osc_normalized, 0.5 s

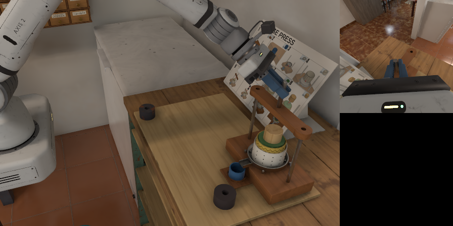R 752 -262 285, 53 -60 -60, -75 -66 -1, 11. Camera 274 -793 694, 26 77 -58, 95 -33 -1

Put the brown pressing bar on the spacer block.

[0.008, 0.000, -0.160, 0.000, 0.000, 0.000, 1.00]
